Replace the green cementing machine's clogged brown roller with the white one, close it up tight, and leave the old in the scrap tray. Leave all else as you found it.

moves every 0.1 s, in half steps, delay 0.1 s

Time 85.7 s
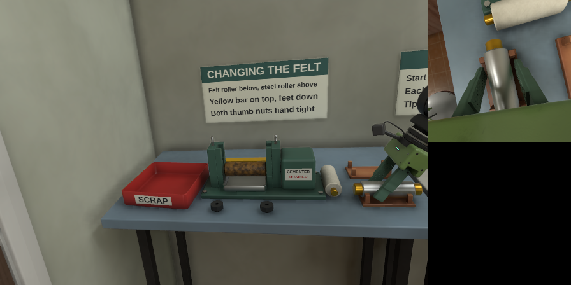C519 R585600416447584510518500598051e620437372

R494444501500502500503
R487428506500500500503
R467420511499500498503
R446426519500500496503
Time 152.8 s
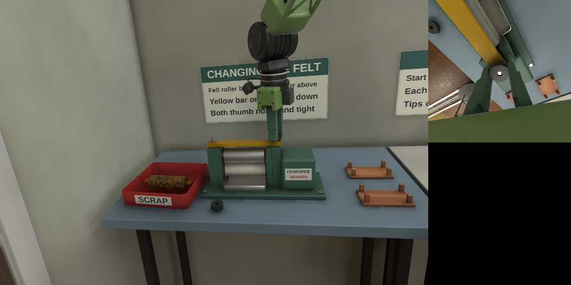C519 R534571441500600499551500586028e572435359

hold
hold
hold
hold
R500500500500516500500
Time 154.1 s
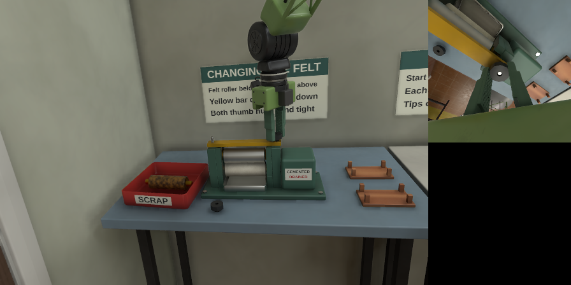C519 R534571441500600500575500566028e572435359

hold
hold
hold
hold
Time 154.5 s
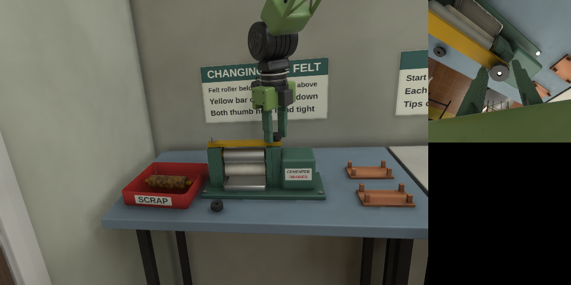C519 R534571441500600500576500565044e572435359

R500486500
R499470498500498500500
R491458494500482500500
R478460488500460500500
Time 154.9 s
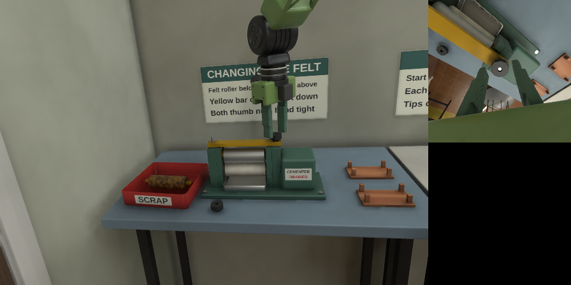C519 R533566440500600500573500569044e572433357

R465476482500442500500
R459496476500430500500
R457512477500426500500
R459516476500426500500
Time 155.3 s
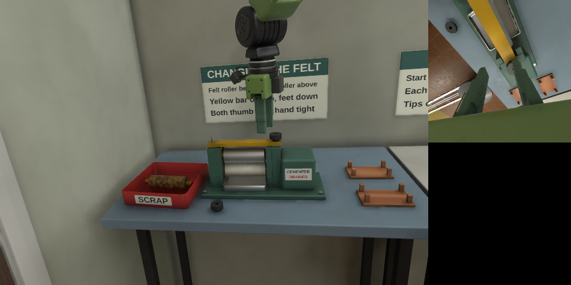C519 R525564436500600500531500595044e568432353

R459520476500424500500
R462524477498424501500
R463524478498424501500
R463524478500426500500
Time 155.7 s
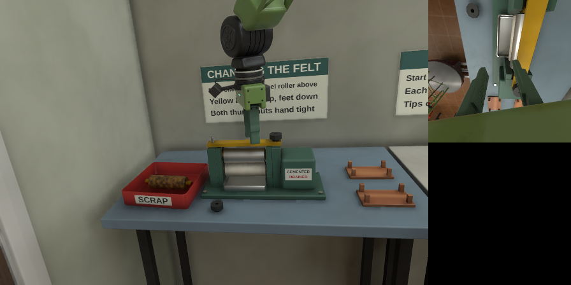C519 R516569431500600499474501597044e562434353

R462526477500426500500
R463526478500424500500
R463528478500424500500
R464528480500426500500
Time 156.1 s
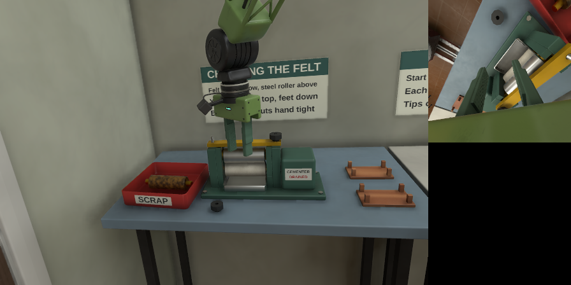C519 R508574426501600500426501567044e556437352

R464530480498426501500
R467532481498424501500
R470534481501424502500
R470536481501424502500
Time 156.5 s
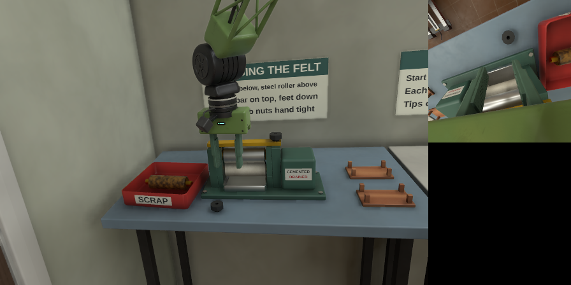C519 R501582422500600500401500516044e550440352

R472536485500426500500
R475540487500426500500
R478546488500426500500
R482548490500430500500
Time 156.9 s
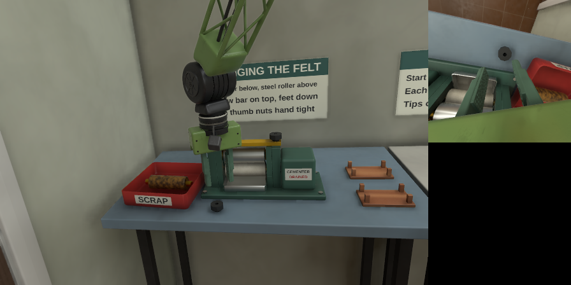C519 R495591419500600500408500460044e544445353

R489544493500452500500
R495536496500474500500
R499520498
R500506500
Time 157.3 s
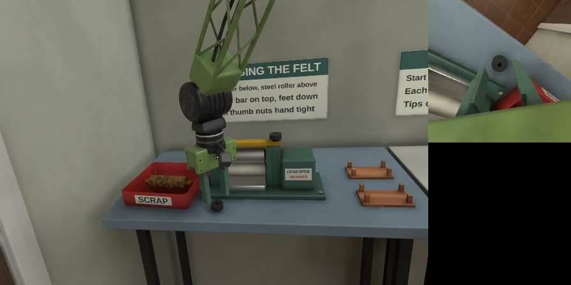C519 R493598418500600500421500439044e541450355

hold
hold
R500514500
R500526500
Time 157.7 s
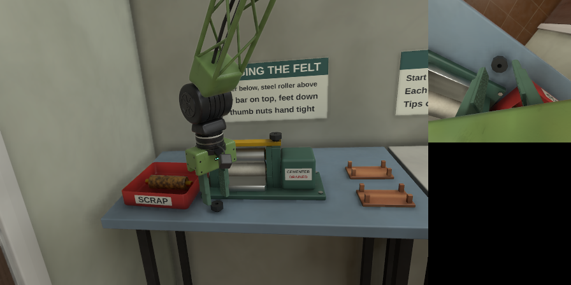C519 R493599418500600500421500439044e541451356

R500532500
R500526500498500501471
R500516500
hold
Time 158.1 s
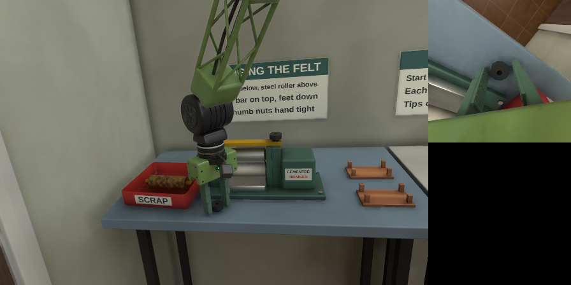C519 R493605418500600499421499439035e539454358

hold
R500500500
hold
hold
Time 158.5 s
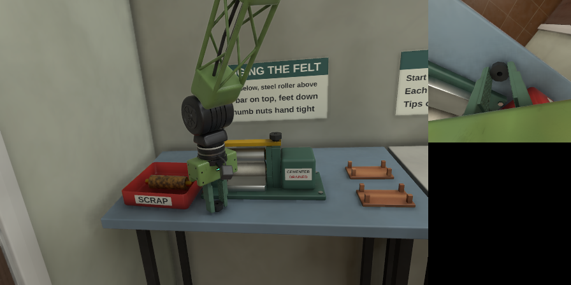C519 R493605418500600499421499439028e539454358

hold
hold
R500486500500498500500
R501468502500490500500
R500454504500466500500
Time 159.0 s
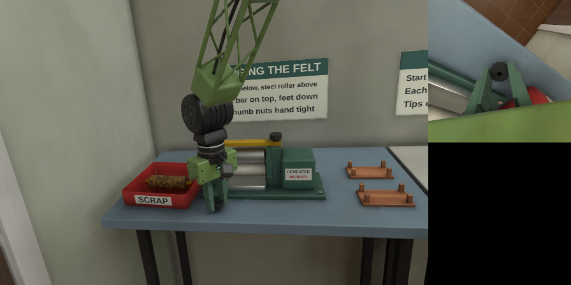C519 R493601418500600499423499437028e540452357

R499450510500442500500
R500450512500430500500
R501452516501426502500
R500454519500426500500
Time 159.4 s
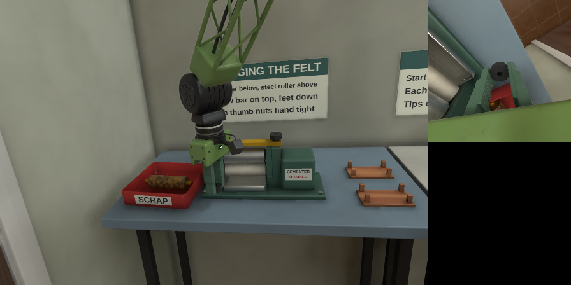C519 R493590420499600500462499407028e543447354

R499458522500426500500
R498460523500426500500
R499458524500426500500
R500460526500426500500
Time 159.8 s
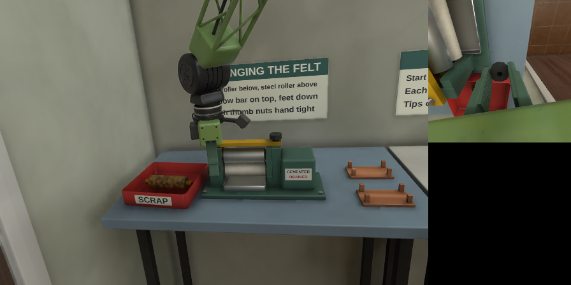C519 R493581425500600499518499402028e546445354

R501460528501426502500
R500462531501424502500
R500464531500424500500
R500466533502426499500
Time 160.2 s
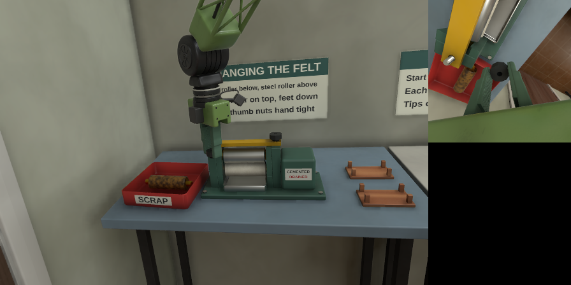C519 R493573432500600499568500427028e548444354

R500466533502426499500
R500464533500426500500
R498466534500426500500
R499470536501426502500
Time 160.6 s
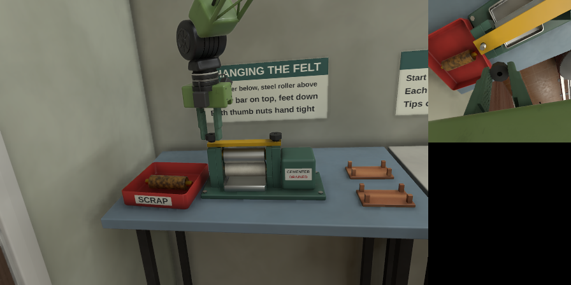C519 R493565439500600500597500475028e550445356

R500474538501426502500
R500488538500434500500
R498504534500446500500
R499520522500464500500
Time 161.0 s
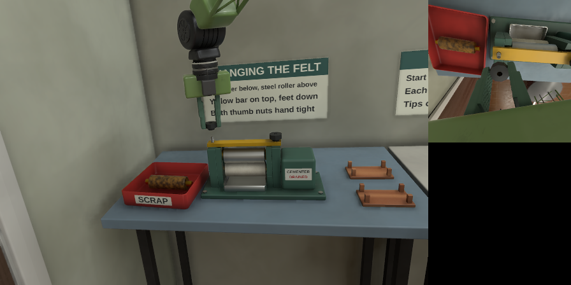C519 R493562447500600500597500524028e550448360

R501526509500482500500
R499518503
hold
hold
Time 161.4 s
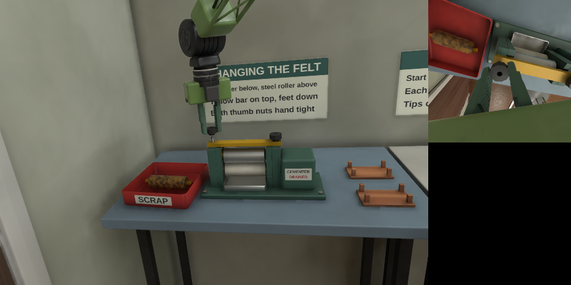C519 R493566448500600500595500531028e549451362

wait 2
R500506500
R499510498
R499512498
R500510500
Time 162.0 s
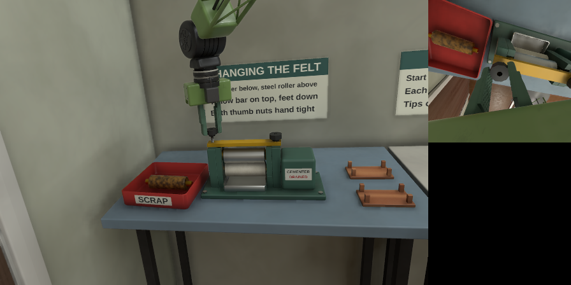C519 R493567448500600500595500531028e549451362

R500512500
R500512500
R500510500
R500510500
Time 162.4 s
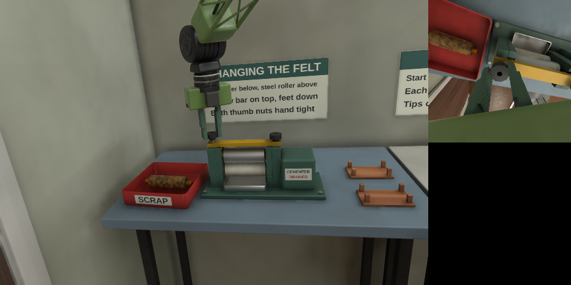C519 R493570448500600500595500531028e549452363

hold
hold
R500502500500534500500
R500502500500568500500
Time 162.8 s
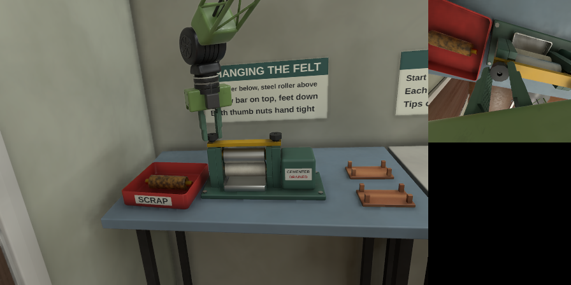C519 R493571448500600500596500528028e549453363

R500502500500580500500
R500502500500580500500
R500502500500580500500
R500502500500582500500
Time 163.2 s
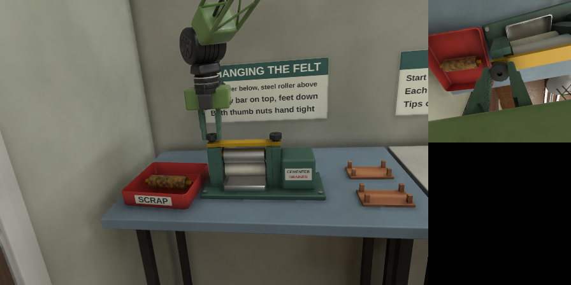C519 R493571448500600500595500470028e549452363

R500502500500582500500
R500502500500580500500
R500502500500580500500
R500502500500580500500
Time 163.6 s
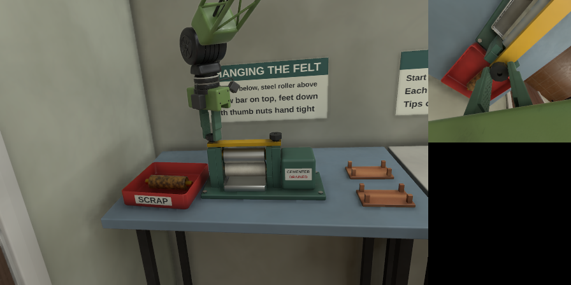C519 R493571448500600500560500420028e549452363

R500502500500580500500
R498502501500580500500
R498502501500580500500
R498502501500580500500
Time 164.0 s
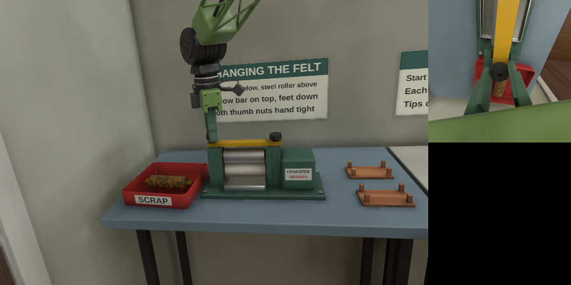C519 R493571448500600500504500400028e549452363

R498502501500580500500
R498502501500580500500
R498502501500580500500
R498502501500582500500
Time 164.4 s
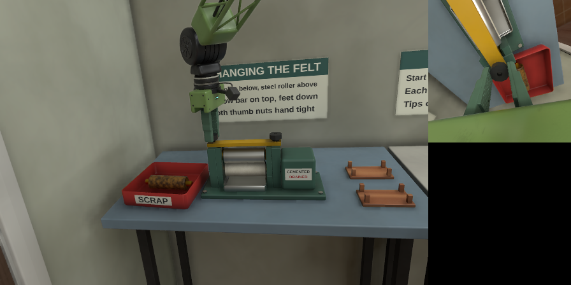C519 R493571448500600500446500416028e549452363

R499502503500582500500
R499502503500580500500
R498502501500580500500
R498502501500580500500
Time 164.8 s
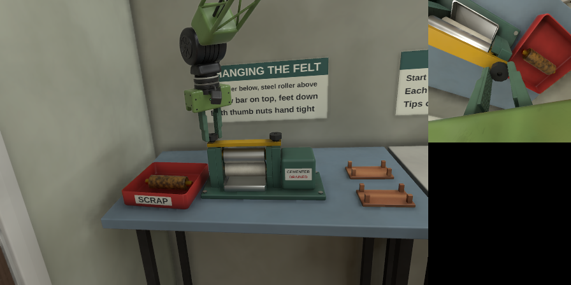C519 R493571448500600500407500462028e549452363

R499502503500580500500
R499502503500580500500
R499502503500580500500
R499502503500580500500
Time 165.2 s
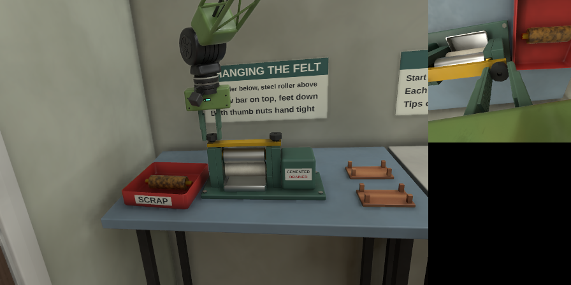C519 R493571448500600500402500522028e548452363

R501502502500580500500
R501502502500580500500
R501502502500580500500
R500502500500580500500
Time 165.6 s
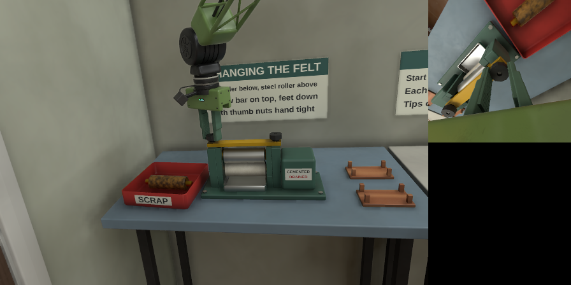C519 R493571448500600500433500574028e548452363

R500502500500580500500
R501502502500580500500
R501502502500582500500
R501502502500582500500
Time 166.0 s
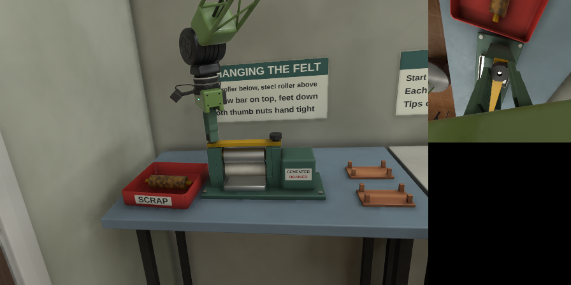C519 R493571448500600500487500599028e548453363

R500502500500580500500
R500502500500580500500
R500502500500580500500
R501502502500570500514
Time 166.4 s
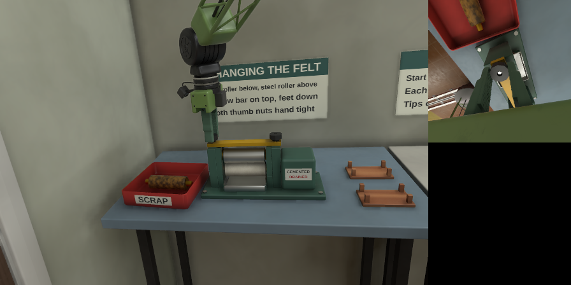C519 R493571448500600500547500588028e548453363

R501502502500540500500
hold
hold
R499498498
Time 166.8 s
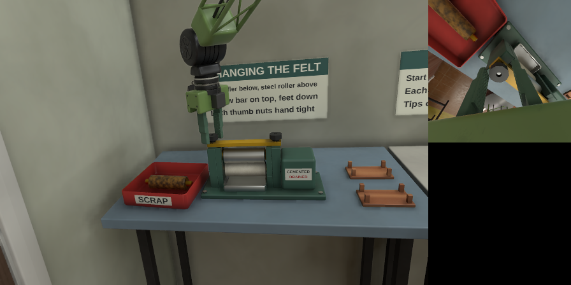C519 R493571448500600500567500574042e548453363

hold
hold
hold
R500500500500466500500
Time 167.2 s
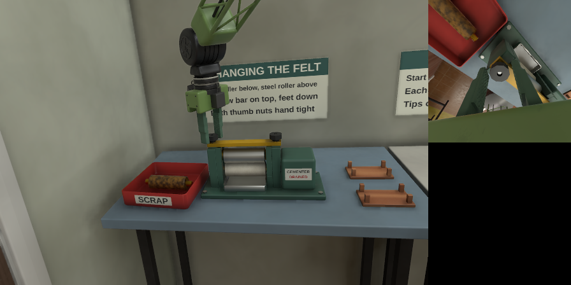C519 R493571448500600500567500574042e548453363

R500500500500432500500
R500500500500422500500
R500500500500422500500
R500500500500420500500
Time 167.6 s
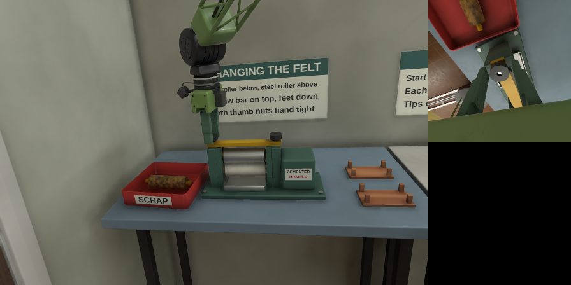C519 R493571448500600500519500598042e548453363

R500500500500420500500
R500500500500420500500
R500498500500420500500
R500498500500420500500
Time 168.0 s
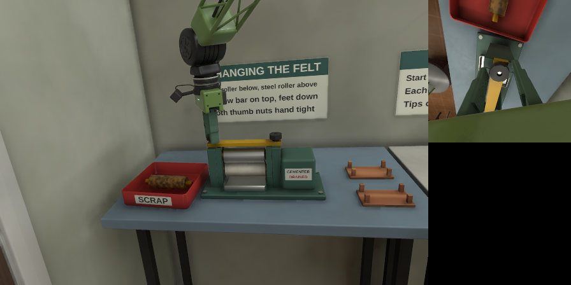C519 R493571448500600500459500591042e548452363

R500500500500422500500
R500502500498422501500
R500500500498420501500
R501500502500420500500
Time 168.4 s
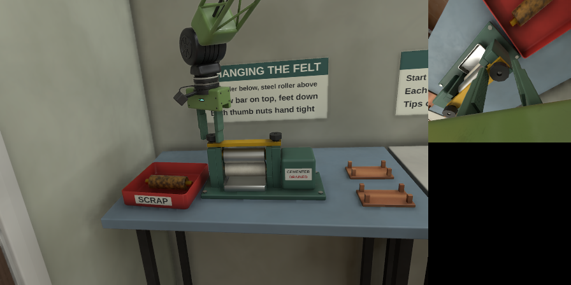C519 R493571448500600500414500552042e549453363

R500500500500420500500
R500500500500420500500
R500500500500420500500
R500500500500422500500
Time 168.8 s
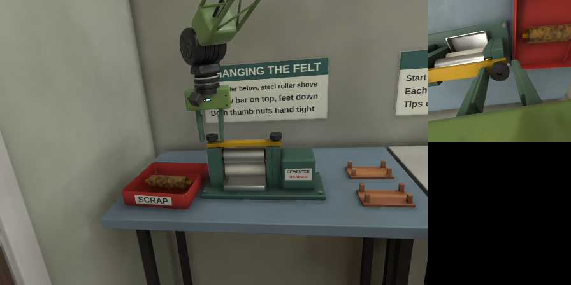C519 R493571448500600500400500493042e549453363

R500500500500422500500
R500500500500420500500
R500500500500420500500
R500500500500420500500
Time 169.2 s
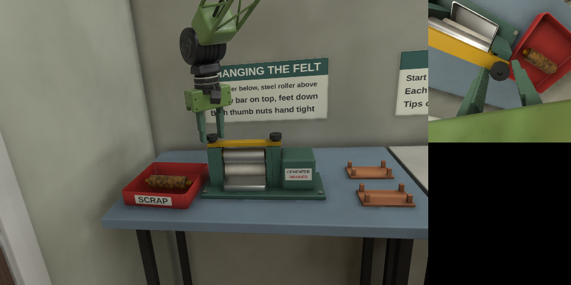C519 R493571448500600500422500438042e549453363

R500500500500420500500
R500500500500420500500
R500500500500422500500
R500500500501422502500
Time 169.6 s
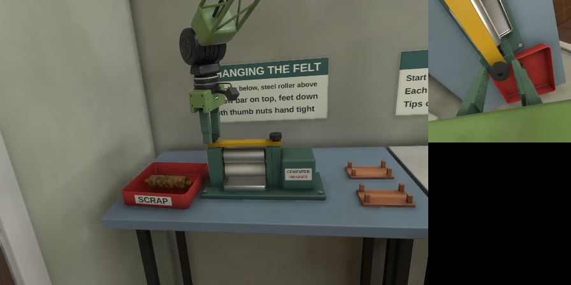C519 R493571448500600500471500404042e549453363

R500500500501420502500
R500500500500420500500
R500500500500420500500
R500500500500420500500
